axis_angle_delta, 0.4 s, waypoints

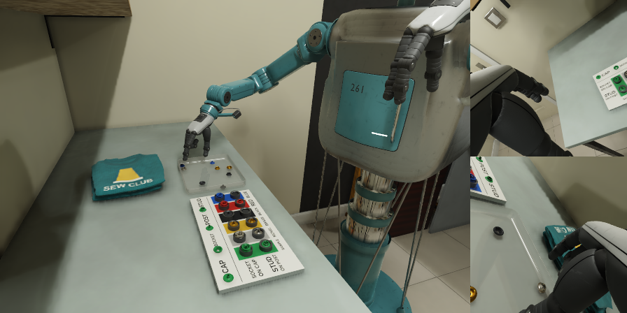R 494 -352 54, 20 6 -98, 93 32 21, 54, tips 15 0 124, 15 94 126, 6 43 74. L 398 222 350, 0 0 -100, -100 0 0, 96, tips 15 12 123, 21 -106 124, 4 -106 125. Base. Camera 866 431 429, -51 -76 -41, -83 56 0

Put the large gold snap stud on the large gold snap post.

right position: 2.9 1.0 0.6; rotation: 0.01 0.01 1.00 16.5; thumb: -0.1 0.0 0.0; index: 0.0 0.0 0.0; middle: 0.0 0.0 -0.1
left position: 0.0 0.0 0.0
base: 0.0 0.0 0.0
